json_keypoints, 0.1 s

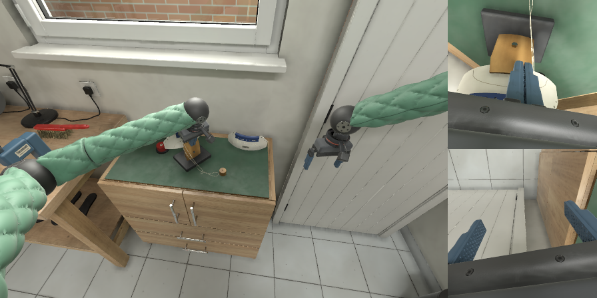R 589 -420 166, 0 0 -100, 0 100 0, 110. L 757 72 166, 29 18 -94, -52 85 0, 1. Base. Camera 145 -10 724, 71 -6 -70, -9 -100 0
{"right": {"points": [588.9, -420.3, 285.5, 588.6, -484.8, 165.2, 588.7, -354.8, 165.8]}, "left": {"points": [722.1, 50.8, 278.9, 751.5, 80.8, 166.0, 762.2, 63.2, 166.0]}, "base": [0.0, 0.0, 0.000]}

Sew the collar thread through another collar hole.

{"right": {"points": [588.8, -420.0, 285.6, 588.6, -484.6, 165.4, 588.7, -354.6, 165.9]}, "left": {"points": [722.4, 51.1, 279.5, 751.7, 80.9, 166.6, 762.4, 63.4, 166.6]}}
